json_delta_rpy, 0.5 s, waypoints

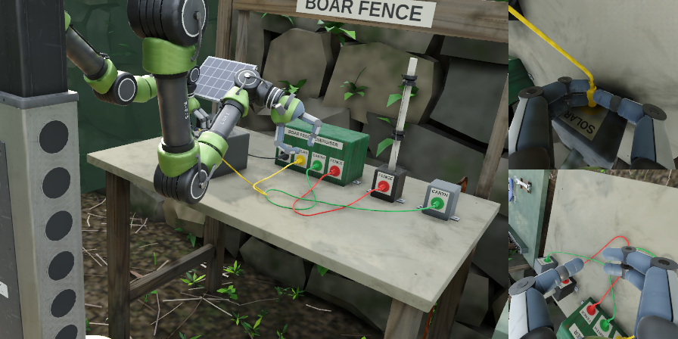R 447 -380 174, -9 -62 -78, -40 74 -54, 25, tips 0 -21 129, 12 20 131, -12 21 131. L 733 171 36, 9 -54 -84, 19 83 -52, 3, tips 0 8 124, 12 -12 129, -12 -12 130. Base. Camera -660 -869 552, 81 47 -35, 53 -85 9

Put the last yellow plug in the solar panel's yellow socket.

{"right": {"position": {"x": 2.1, "y": 0.1, "z": -1.1}, "rotation": {"roll": 0.0, "pitch": 0.1, "yaw": 0.0}, "thumb": {"thumb_x": 0.0, "thumb_y": -0.5, "thumb_z": -0.4}, "index": {"index_x": 0.0, "index_y": 0.4, "index_z": -0.1}, "middle": {"middle_x": 0.0, "middle_y": 0.1, "middle_z": -0.1}}, "left": {"position": {"x": -1.7, "y": 1.0, "z": 1.9}, "rotation": {"roll": -0.1, "pitch": 0.5, "yaw": -0.3}, "grip": 0.00, "thumb": {"thumb_x": 0.0, "thumb_y": -3.1, "thumb_z": 0.3}, "index": {"index_x": 0.0, "index_y": 6.0, "index_z": -2.0}, "middle": {"middle_x": 0.0, "middle_y": 7.5, "middle_z": -3.1}}, "base": {"forward": 0.7, "left": 0.0, "turn_left": 0.0}}
